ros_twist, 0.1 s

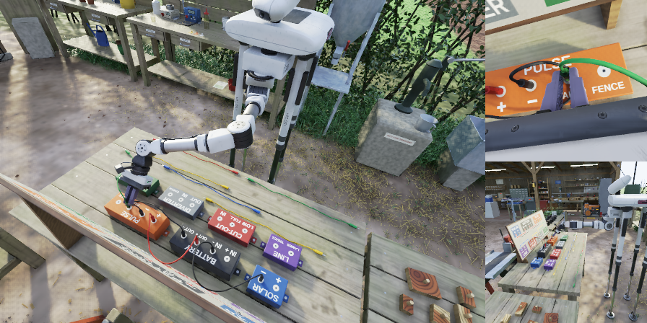R 916 -241 94, 67 -1 -74, -1 -100 0, 11. Base. Camera 1208 311 854, -67 -24 -71, -42 90 9

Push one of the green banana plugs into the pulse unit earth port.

twist: {linear: {x: -0.003, y: 0.000, z: -0.054}, angular: {x: 0.00, y: 0.00, z: 0.00}}
gripper: {position: 0.000}
cmd_vel: {linear: {x: 0.000, y: 0.000}, angular: {z: 0.00}}
